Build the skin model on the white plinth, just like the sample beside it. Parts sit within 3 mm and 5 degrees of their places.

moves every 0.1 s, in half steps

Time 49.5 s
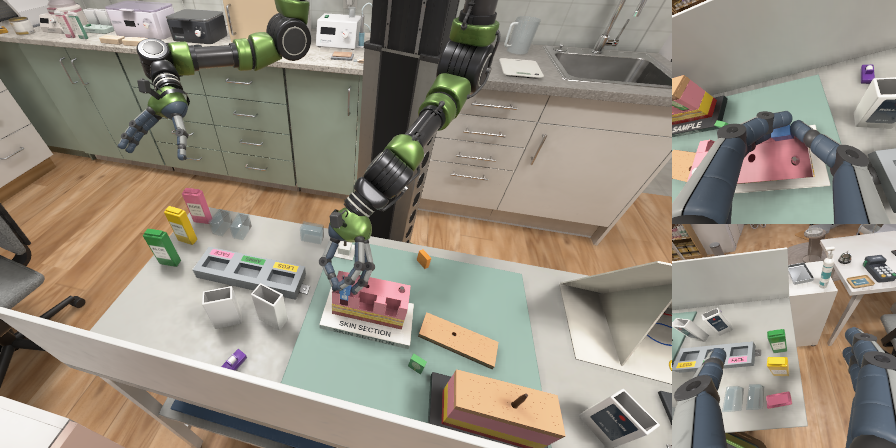C545 R396603417479558421403500526126t500425646i512574647m488574647e468567503 L505635346488558419412532536009t500516644i512500643m488480647e575568451

L538462530503488499500i500482503m500495500
L566482556504480500500t500503501i500484503m500499500
L589506575504472500500i500489502m500503500
L597524583504466500500i500494501
L597536583507462498500
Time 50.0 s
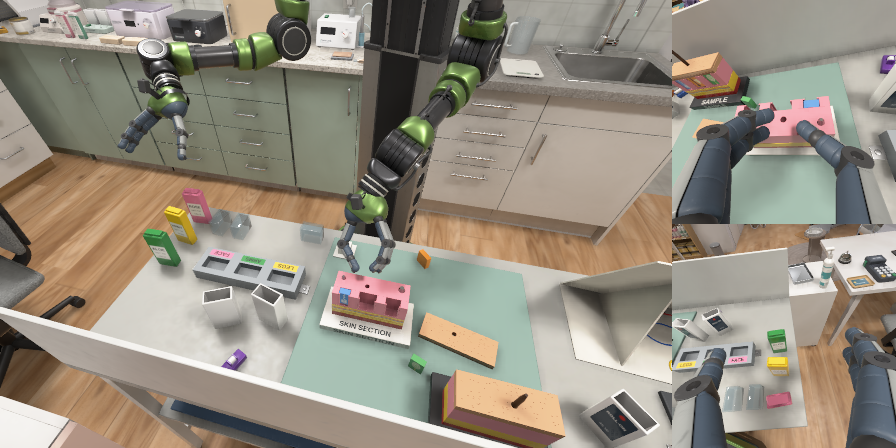C545 R396603417479558421403500526126t500425646i512574647m488574647e468567503 L516631356499560420409532526027t500522646i512481646m488477647e584566463

L597542581506460500500
L596542580506460500500
L596544580506460500500
L596544580506460500500
L596542580506464500500
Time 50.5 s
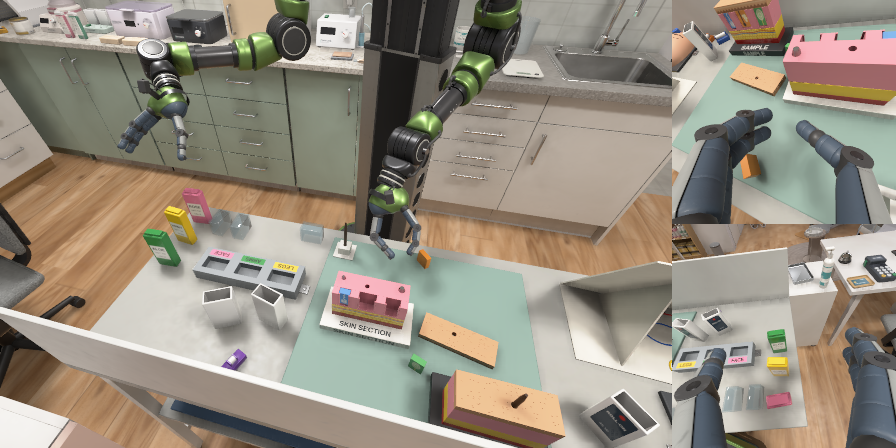C545 R396603417479558421403500526126t500425646i512574647m488574647e468567503 L537640373521564427405531500027t500522646i512479646m488479647e596562472

L588534573506470502500
L573524561504478501500
L548514538502486501500
hold
L509502505
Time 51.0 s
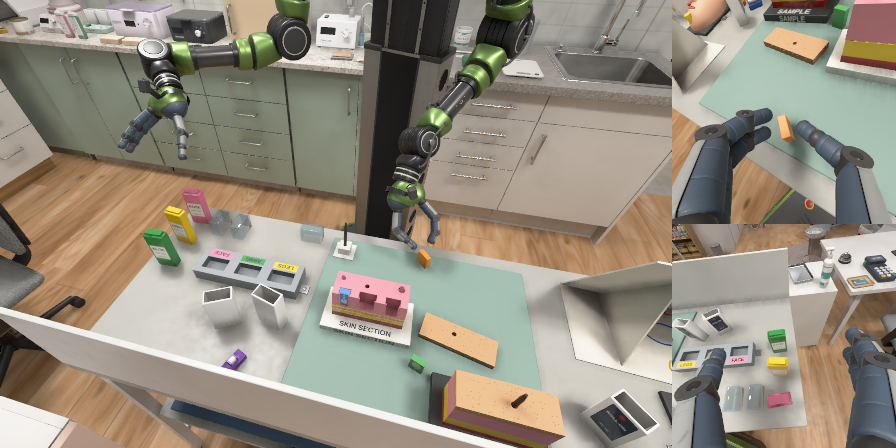C545 R396603417479558421403500526126t500425646i512574647m488574647e468567503 L553647386533567433406531484027t500522646i512479646m488479647e603558476

hold
hold
hold
L507514488
L511530476
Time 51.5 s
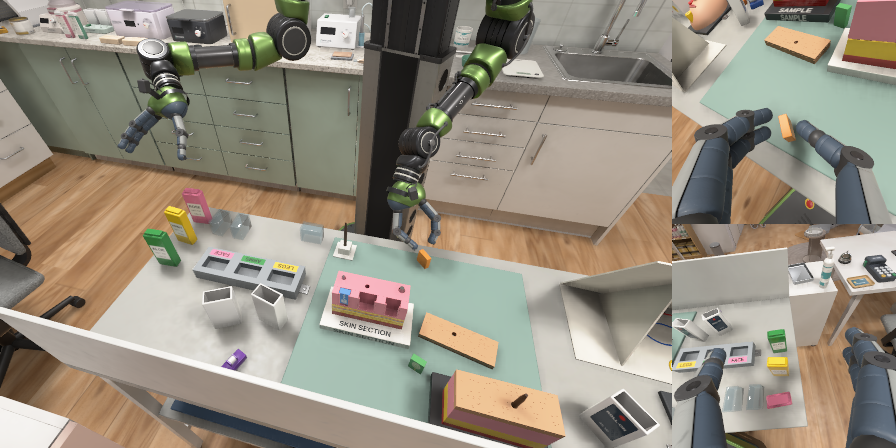C545 R396603417479558421403500526126t500425646i512574647m488574647e468567503 L553647386534567434406531484027t500522646i512479646m488479647e603558476

L513542477
L507544488
L504530495
L502516501
hold
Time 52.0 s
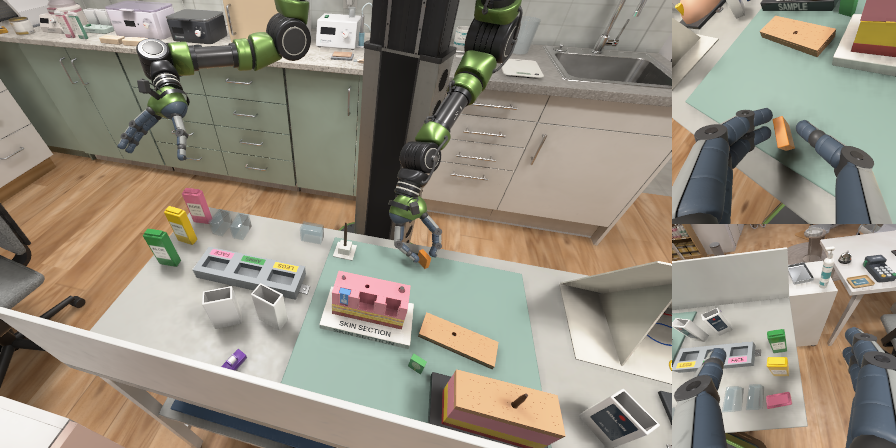C545 R396603417479558421403500526126t500425646i512574647m488574647e468567503 L554654383534567434406531483027t500522646i512479646m488479647e596560476

hold
hold
Lt500495500i500504501m500505500
Li500504501m500506500
Lt500494500i500505500m500506500
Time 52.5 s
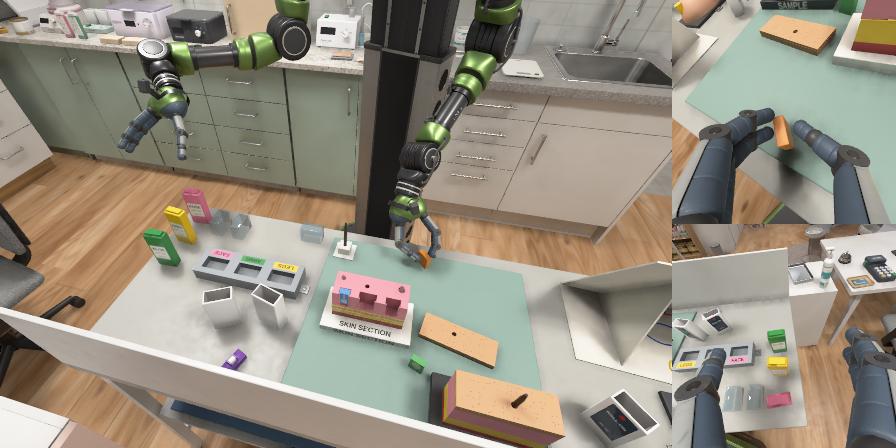C545 R396603417479558421403500526126t500425646i512574647m488574647e468567503 L554655383534567434406531484019t500518646i512482647m488483647e596560476

Lt500494500i500507500m500506500
Lt500494500i500507500m500506500
Lt500494500i500506500m500506500
Lt500494499i500507499m500507499
Lt500500499i500507499m500502499
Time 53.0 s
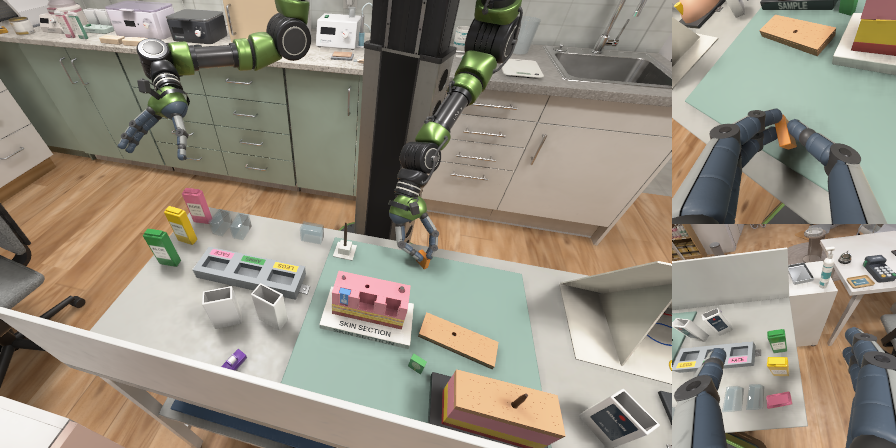C545 R396603417479558421403500526126t500425646i512574647m488574647e468567503 L554655383534567434406531484006t500512646i512490647m488488648e596560476

hold
Lt500494497i500503498m500506497
Lt500487495i500504497m500510496
Lm500509497
L502496501t500490497i500505498m500510497
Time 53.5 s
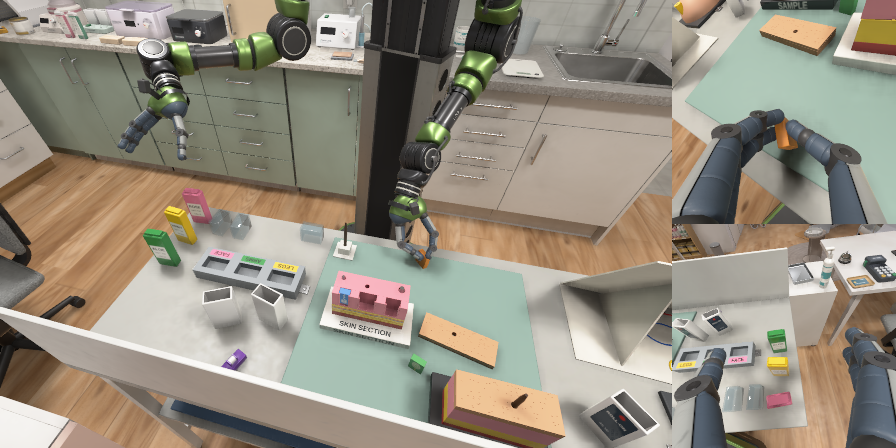C545 R396603417479558421403500526126t500425646i512574647m488574647e468567503 L554655383534567434406531484003t500510645i512492646m488488647e596560476

L505480498500502494500i500506497m500511496
L507458492502504484500i500507497m500512495
L510430474510518459500m500513495
L508410456516532436500t500491496
L498410439526550427500
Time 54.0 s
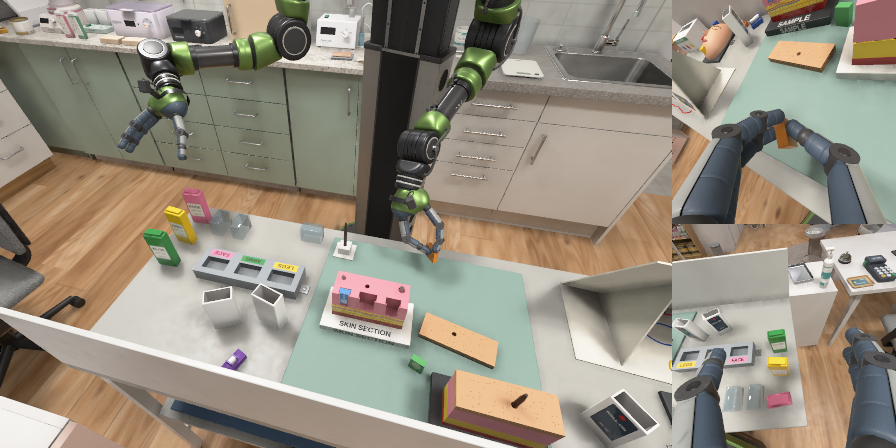C545 R396603417479558421403500526126t500425646i512574647m488574647e468567503 L556643378543561433417555497003t500510645i512492646m488488647e596560476

L484420430536564428500t500489495i500508496m500514494
L467434425547578439500t500488495i500509496m500515494
L453444422555590453500t500489495
L440454423558598471500
L432460426558604488500
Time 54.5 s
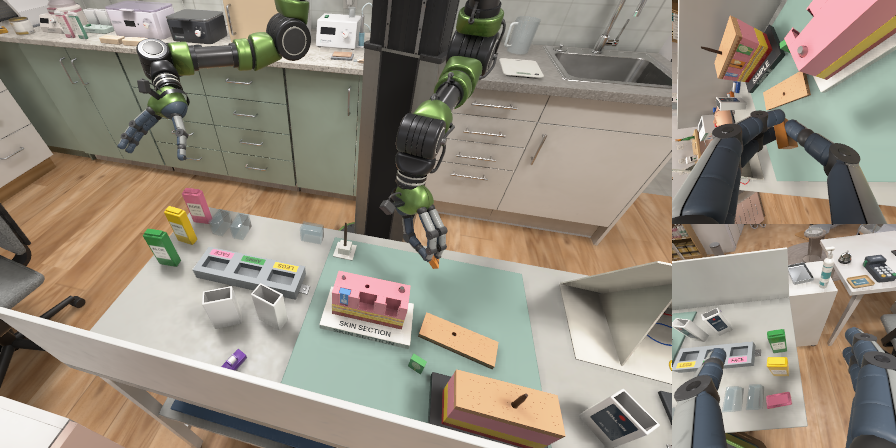C545 R396603417479558421403500526126t500425646i512574647m488574647e468567503 L547630361524571434460569560002t500509645i512493646m488488647e582566465

L424464432554606506500
L418466436550606521500
L412470438543604538500
L414476441539604549500
L421488450530600561500
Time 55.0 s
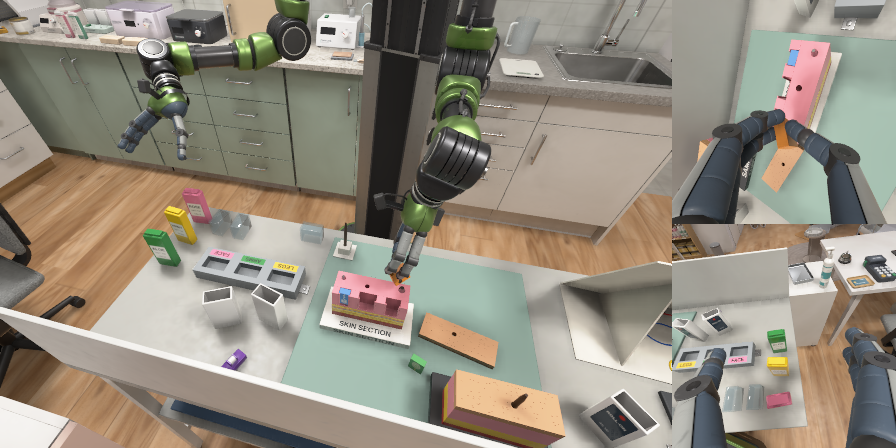C545 R396603417479558421403500526126t500425646i512574647m488574647e468567503 L527625348464587465511541591002t500509645i512493646m488488647e569568438

L432502459523596567500
L451516472516582569500
L470524484510568562500
L487520495506544545500
L496512500501524524500
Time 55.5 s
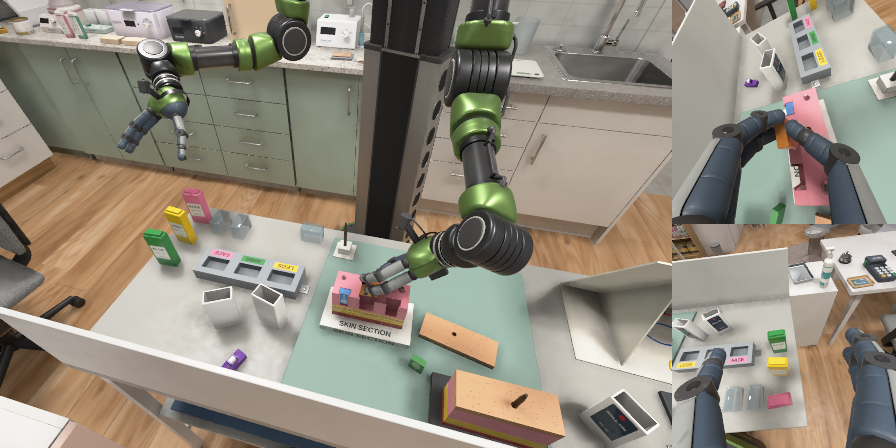C545 R396603417479558421403500526126t500425646i512574647m488574647e468567504 L517628343422562504538543582002t500509645i512493646m488488647e566561410

hold
hold
L500498504
hold
L501500503500500496500
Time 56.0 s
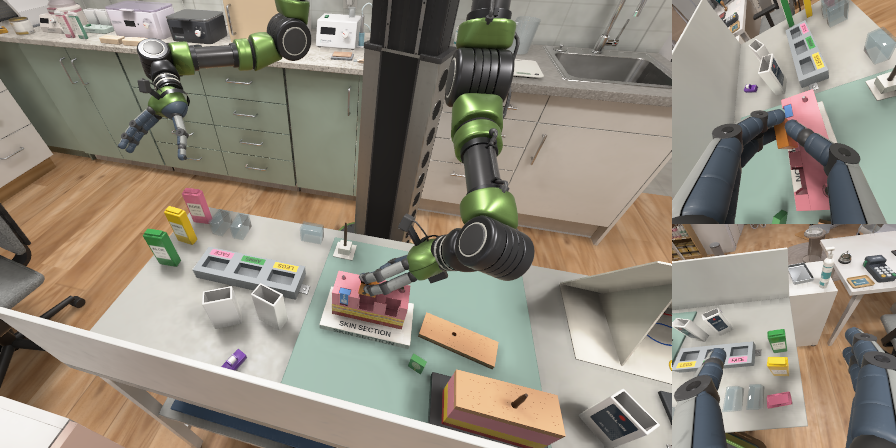C545 R396603417479558421403500526126t500425646i512574647m488574647e468567504 L517628344421561505539544581002t500509645i512493646m488488647e566560408

L499500502499502491500
L499498504498506484500
L499498504496506481500
L497498503496506481500
hold
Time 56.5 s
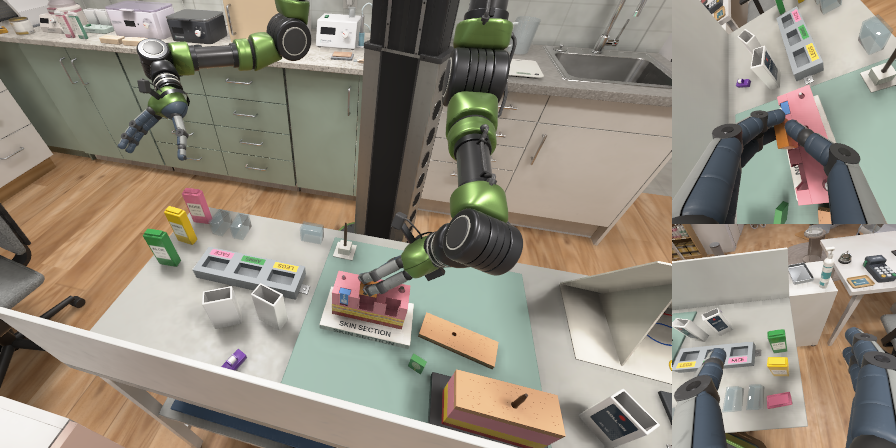C545 R396603417479558421403500526126t500425646i512574647m488574647e468567504 L517628344429570507547541578002t500509645i512493646m488488647e565560409

L499502502
L501506503
L501510503t500490496m500516493
L502510501
L502510501
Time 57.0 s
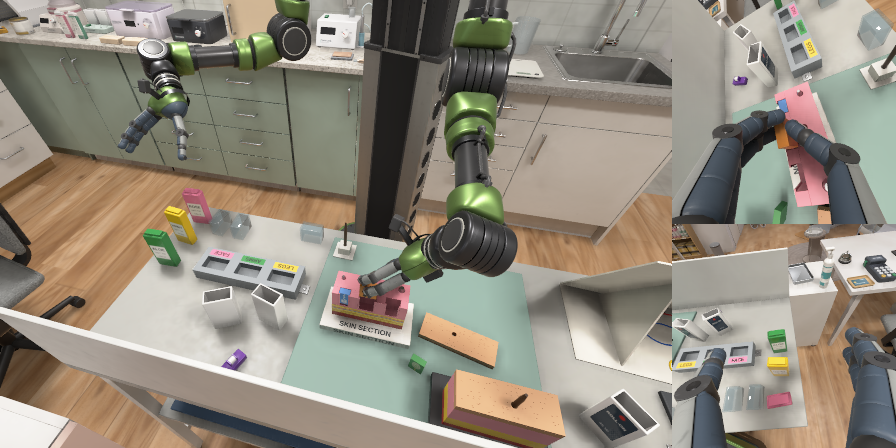C545 R396603417479558421403500526126t500425646i512574647m488574647e468567504 L517630344429570507548540578002t500509645i512493646m488488647e564560408

L502510501
L501512503
L501496503i500507497m500515494
hold
Lm500516493
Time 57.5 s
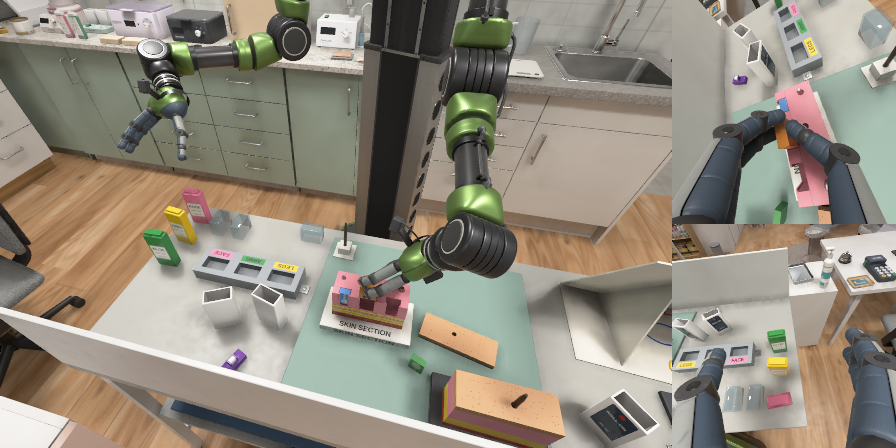C545 R396603417479558421403500526126t500425646i512574647m488574647e468567504 L517630344429571507548540578002t500509645i512493646m488488647e564560408

hold
hold
hold
L501490503
L501482503
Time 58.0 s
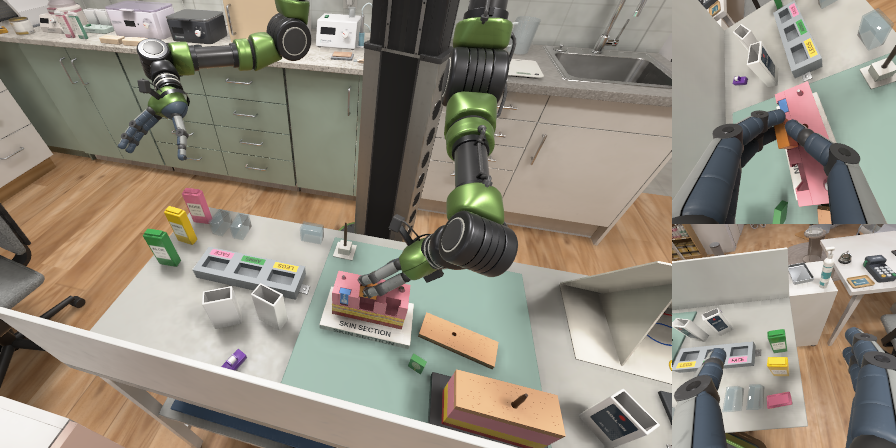C545 R396603417479558421403500526126t500425646i512574647m488574647e468567504 L517629344429571507548540578002t500510645i512493646m488488647e564560408

L501482503
hold
hold
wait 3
L501500503
L501504503498500499500
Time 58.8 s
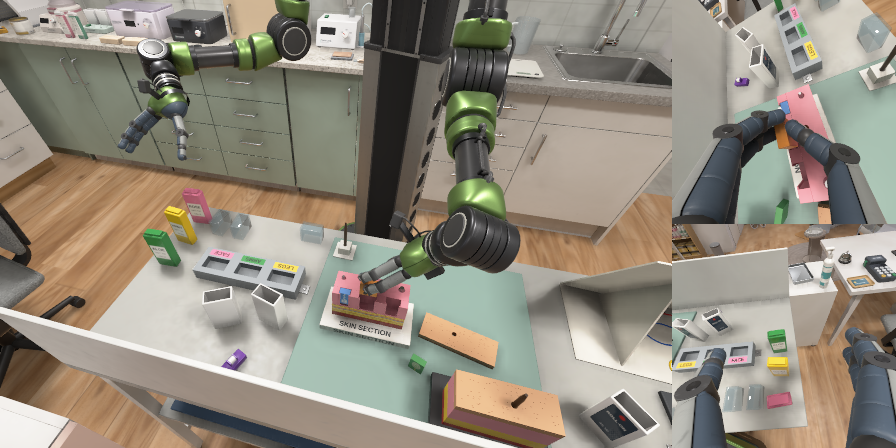C545 R396603417479558421403500526126t500425646i512574647m488574647e468567504 L517628344429571507548540578002t500510645i512493646m488488647e564560409

L501508503
L501510503
L502510501
L502510501
L502512501
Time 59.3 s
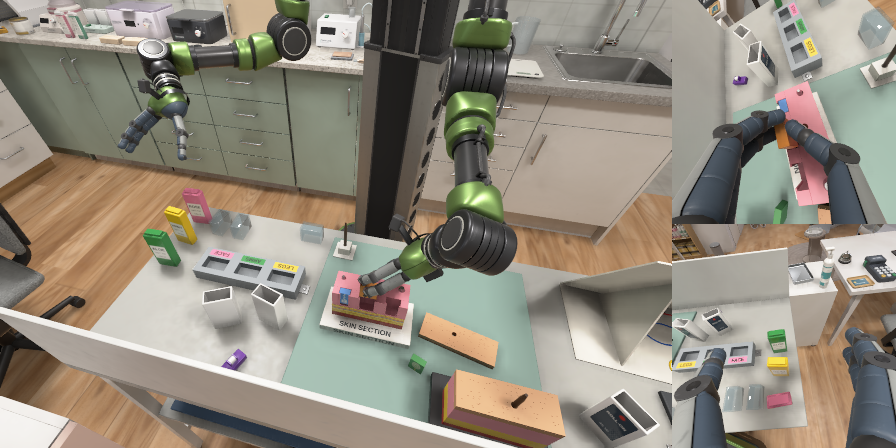C545 R396603417479558421403500526126t500425646i512574647m488574647e468567504 L517630344430571506548541578002t500510645i512493646m488488647e564560408

L501512503
L501512503
L501512503
L501510503
L501510503
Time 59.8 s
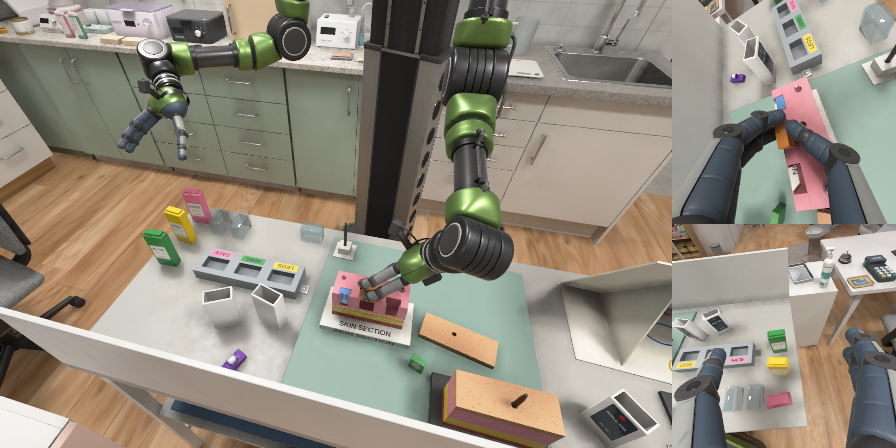C545 R396603417479558421403500526126t500425646i512574647m488574647e468567504 L517633344430571506548541578002t500509645i512493646m488488647e564560408

L501510503
L501510503
hold
hold
hold
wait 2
